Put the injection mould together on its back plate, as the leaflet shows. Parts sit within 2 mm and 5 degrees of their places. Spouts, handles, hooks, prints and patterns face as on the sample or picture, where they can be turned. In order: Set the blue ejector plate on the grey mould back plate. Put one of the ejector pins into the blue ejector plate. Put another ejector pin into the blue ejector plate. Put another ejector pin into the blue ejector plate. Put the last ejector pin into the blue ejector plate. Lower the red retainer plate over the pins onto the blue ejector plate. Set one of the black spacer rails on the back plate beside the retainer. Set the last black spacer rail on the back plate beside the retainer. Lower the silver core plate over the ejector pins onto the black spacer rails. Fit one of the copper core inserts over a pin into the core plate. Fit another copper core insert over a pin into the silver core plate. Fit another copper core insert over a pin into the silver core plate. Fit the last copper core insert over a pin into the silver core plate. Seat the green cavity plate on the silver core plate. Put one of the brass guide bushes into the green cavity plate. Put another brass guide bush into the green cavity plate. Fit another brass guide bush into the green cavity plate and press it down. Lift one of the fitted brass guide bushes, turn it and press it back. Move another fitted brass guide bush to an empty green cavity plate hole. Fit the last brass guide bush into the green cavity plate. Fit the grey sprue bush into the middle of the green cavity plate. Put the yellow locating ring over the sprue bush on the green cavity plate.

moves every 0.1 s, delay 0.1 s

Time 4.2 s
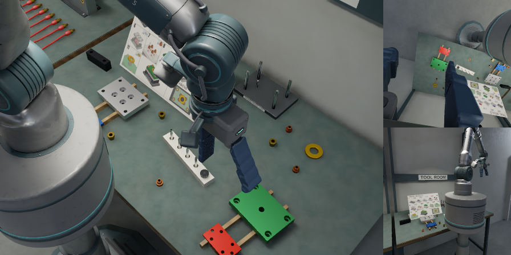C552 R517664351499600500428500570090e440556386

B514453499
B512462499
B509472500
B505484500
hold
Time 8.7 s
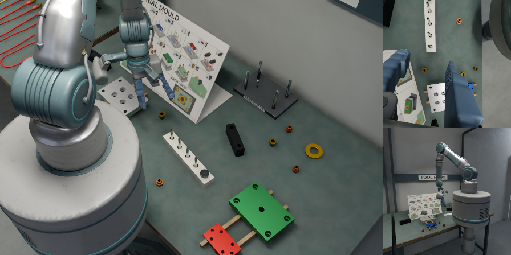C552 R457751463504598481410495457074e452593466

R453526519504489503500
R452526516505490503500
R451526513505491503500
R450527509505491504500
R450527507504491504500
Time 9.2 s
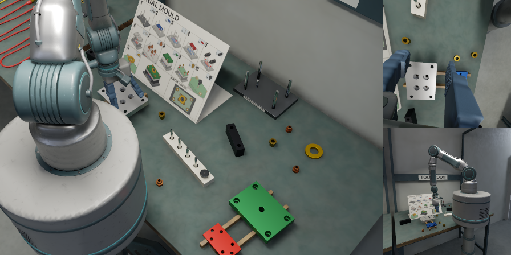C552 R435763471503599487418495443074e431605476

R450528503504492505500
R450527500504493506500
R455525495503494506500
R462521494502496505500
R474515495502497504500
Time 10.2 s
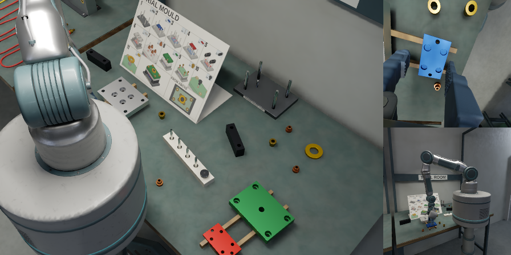C552 R405780471494600493428491431074e407621480

hold
hold
R500498497
hold
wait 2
R501501498
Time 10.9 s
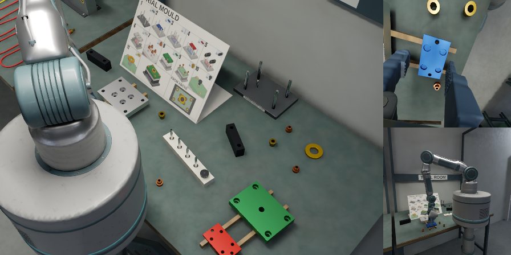C552 R405780470494600493428491431074e407621480

R502502498
R503505498501500501500
R503508498
R502511498
R501510499
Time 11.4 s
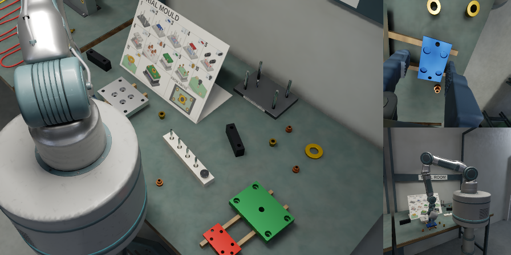C552 R406783470493600494428491431074e408624481

R500508499
R500505499
hold
hold
R500499498500500500460
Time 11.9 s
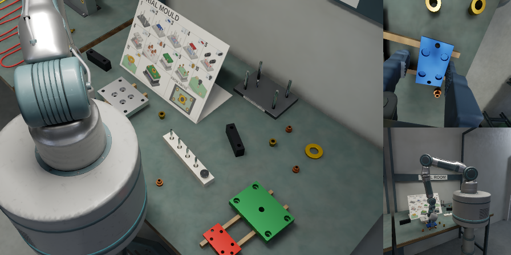C552 R406786470493600494428491431074e407627482

R500499498500500500460
R500499498500500500460
R500499498501500500460
R500499498501500500490
R500499498500500500490
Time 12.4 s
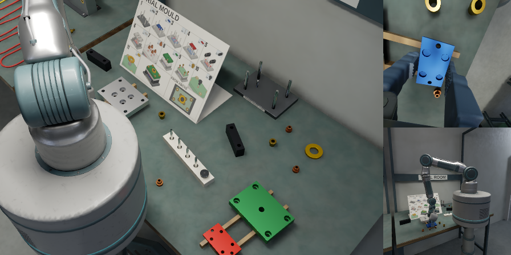C552 R406786470493600494428491431057e407627482

R500499499500500500490
hold
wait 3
R500495499
R500491498
R502483498
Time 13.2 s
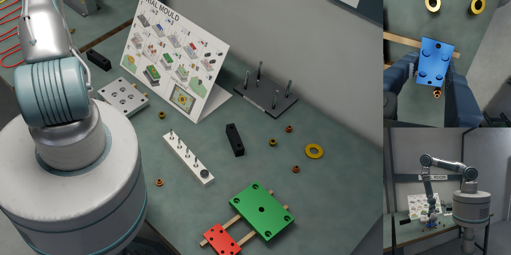C552 R406785470493600494428491431057e407626482

R504478497500500499500
R512476495498500498500
R523478491496500497500
R537482488495502496500
R547486485494503495500
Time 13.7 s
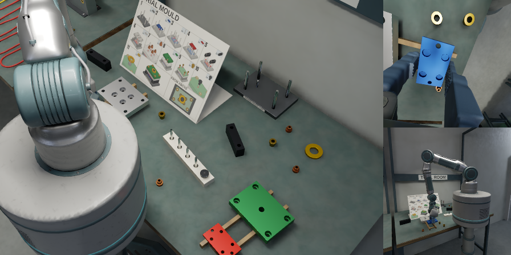C552 R414775468496599490427490432057e415616480

R554489483492504494500
R556489484492505494500
R556489484492507496500
R556488485492508497500
R556487486493508498500
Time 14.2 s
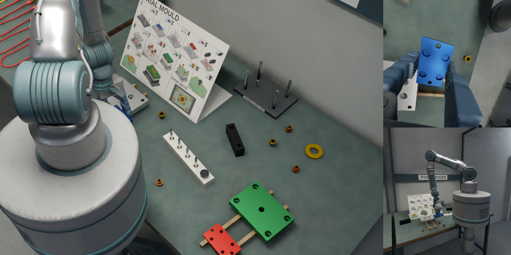C552 R439770461501598479421488440057e441612480

R556487488494508499500
R556487490495509499500
R556486492495509499500
R556485495496507500500
R556485497498506501500
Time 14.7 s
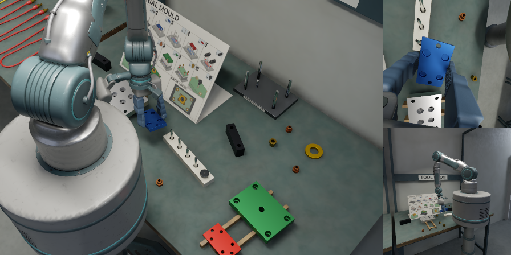C552 R467764456497595469413482454057e469608470

R556485500499505501500
R556484503500504501500
R555484508500503501500
R555485512501501501500
R554485516502500501500
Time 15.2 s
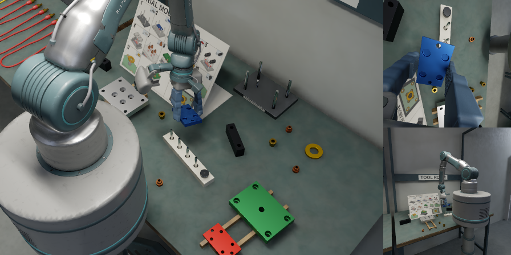C552 R498757458491594468410478461057e487604458

R553485519503498501500
R551485522504497501500
R549486524504496501500
R548486527505495501500
R547486530505494501500
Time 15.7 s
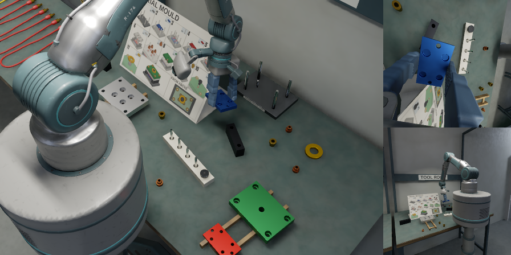C552 R521751468489596473413478456057e496606452

R546486533506494500500
R544487535507493500500
R542487537507492500500
R541487538507491499500
R540487540508491499500
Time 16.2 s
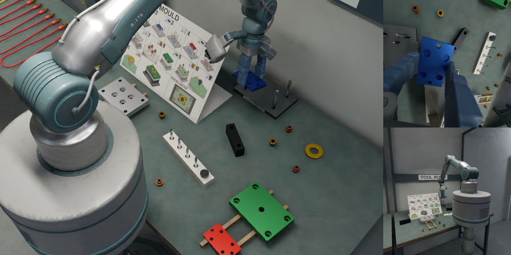C552 R544745486490598481420481444057e502615452

R537489540509491499500
R531497537508491499500
R524508531507492498500
R515524520505494498500
R507538511
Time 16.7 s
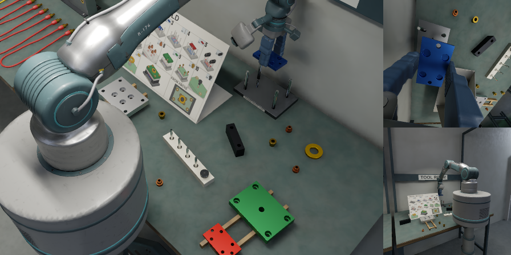C552 R561745504493599492429489430057e506631455

R501550503
R499554500
R498551499
R498544499
R498530499
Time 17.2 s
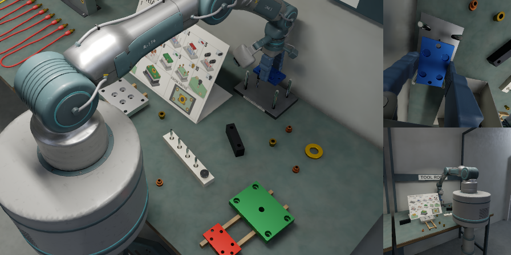C552 R562769506493600493430490429057e508653457

R498518499
R499506499
hold
R499498499
hold
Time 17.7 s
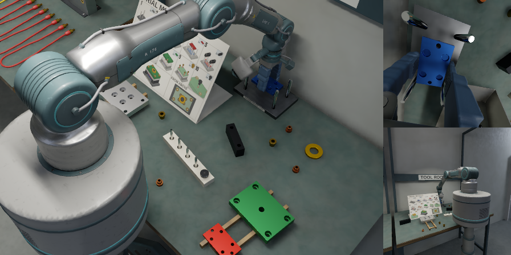C552 R562777506493600493430491429057e508658457

hold
hold
hold
R498497500
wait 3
R499500499501499500500
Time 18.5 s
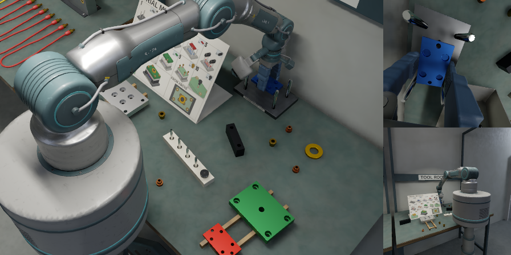C552 R562777506493600493430491429057e508657457

R499501499
R500503498
R500503498500500499500
R500505498
R499506499
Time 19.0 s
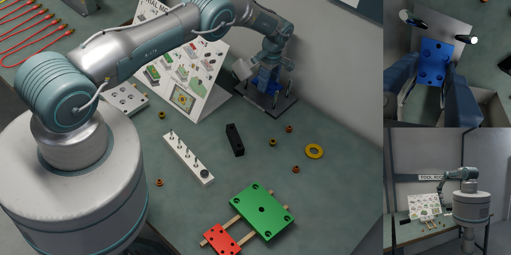C552 R562779506494600494431491429057e508660457

R498509499
R498512499
R498513500
R498512499
R498508500
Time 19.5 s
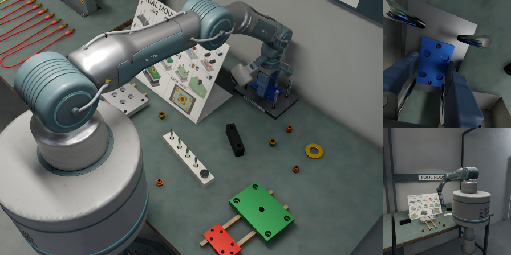C552 R562786506494600494430491429057e508667457

R498505499
hold
hold
R498498500
hold
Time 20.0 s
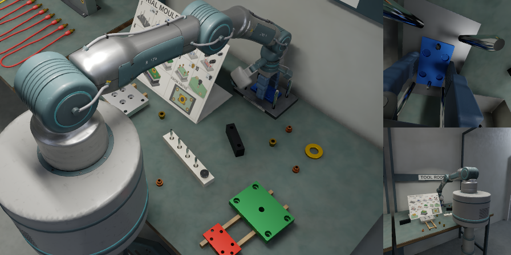C552 R562788506494600494430491429057e507669457

hold
R499498498
R499498496
R500498492
R501498489
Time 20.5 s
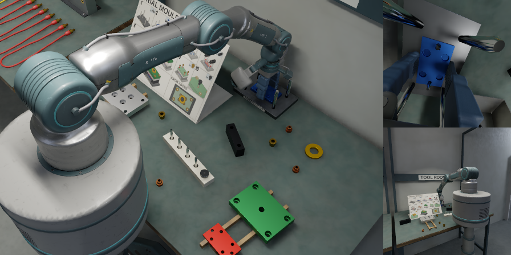C552 R562788506494600494430492429057e508669456

R502498485
R503498482
R503498483
R503498485
hold
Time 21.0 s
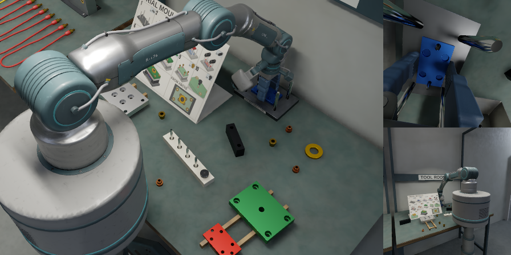C552 R563787503494600495431492428057e509665455

hold
hold
hold
hold
hold
R500499492
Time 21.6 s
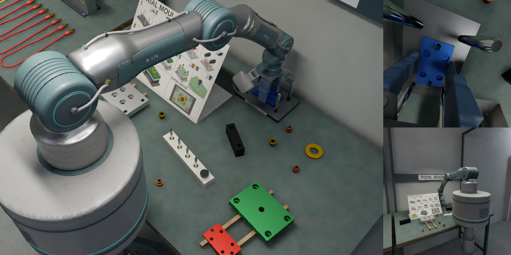C552 R563787502494600494431492428057e510665455

R500499490
R498499487
R495499485
R491499484
R488499482
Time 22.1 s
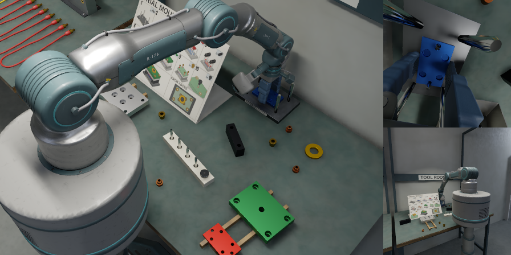C552 R563787500495600495431493428057e510660455

R485499481
R483499481
R485500485
R487500488
R490501490
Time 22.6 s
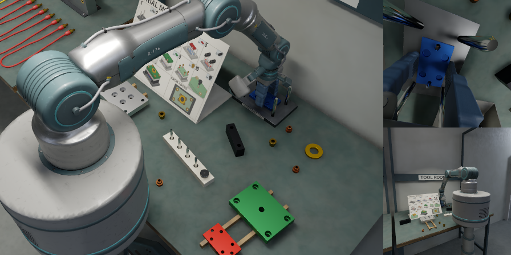C552 R560787496496600495430494428057e511654455

hold
hold
hold
hold
R495501496
R496501497
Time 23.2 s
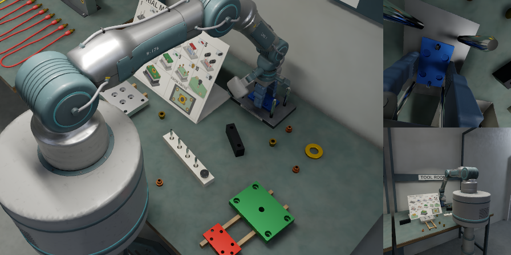C552 R559787495495600495430493428057e511654455

R497501499
R498501500499500501510
R499500500500500500503
hold
hold
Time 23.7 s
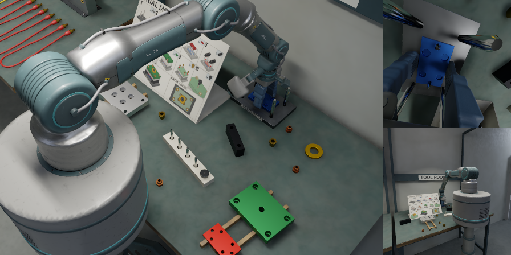C552 R559788496494600494431492428067e510656455

hold
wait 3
R499498499
R499497499
R499495499
R498492499
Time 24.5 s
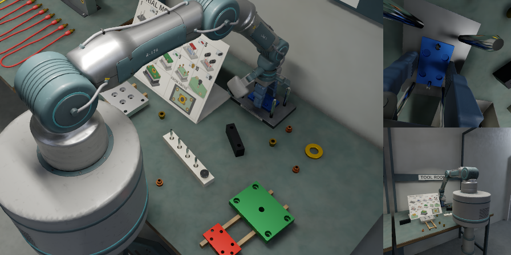C552 R559787496494600494431492429060e510655455

R498485498
R497478497500501500460
R495476492500502500460
R491479485500502500460
R484485475500504500462
